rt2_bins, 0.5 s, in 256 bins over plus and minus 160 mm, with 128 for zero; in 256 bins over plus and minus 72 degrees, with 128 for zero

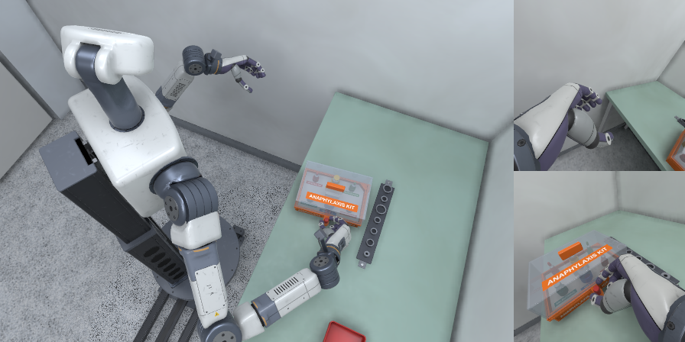R 419 -374 66, 19 74 -65, 97 -24 1, 9, tips 15 30 124, 15 65 126, 7 43 67, -10 41 59, -21 40 54. L 488 130 228, 31 -69 -66, -93 -35 -7, 61, tips 15 -11 125, 21 -86 125, 4 -88 125, -13 -85 122, -27 -87 109. Base. Camera 32 -570 1171, 25 39 -89, 82 -57 -2

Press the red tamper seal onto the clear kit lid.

0 117 134 137 128 128 128 227 128 128 128 127 129 128 127 129 131 128 128 129 128 128 129 131 26 118 129 119 81 96 128 133 128 128 126 128 128 129 128 128 128 128 128 128 128 128 128 128
